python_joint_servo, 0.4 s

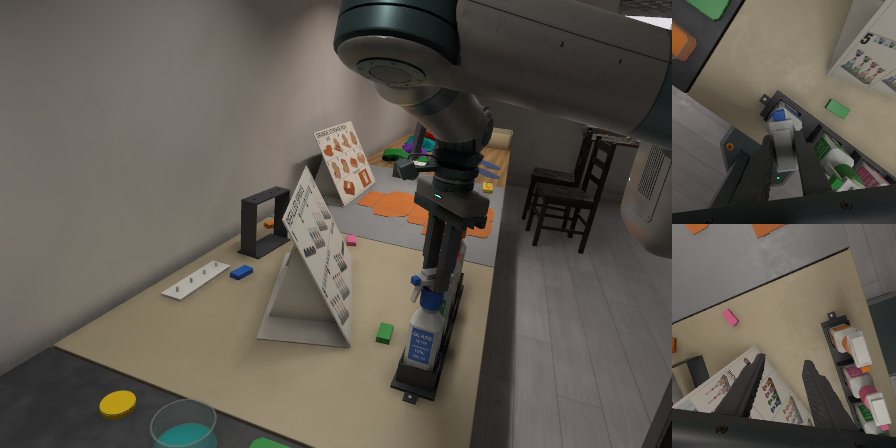R joints 121 52 -120 124 -86 77 7, 528 -293 325, 13 -8 -99, -87 48 -15, 51. L joints 103 32 -116 136 -96 68 -32, 411 123 212, 0 -1 -100, 71 -71 1, 27. Torso joints 847. Base. Camera 348 840 563, 31 -88 -36, -93 -36 9
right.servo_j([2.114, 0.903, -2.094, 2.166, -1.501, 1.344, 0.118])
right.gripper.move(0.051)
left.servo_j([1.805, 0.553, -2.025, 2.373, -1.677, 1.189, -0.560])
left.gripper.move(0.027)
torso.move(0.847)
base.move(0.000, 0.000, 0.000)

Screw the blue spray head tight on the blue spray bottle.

right.servo_j([2.111, 0.903, -2.095, 2.167, -1.505, 1.342, 0.120])
left.servo_j([1.831, 0.537, -2.065, 2.364, -1.667, 1.158, -1.488])
left.gripper.move(0.000)
torso.move(0.849)
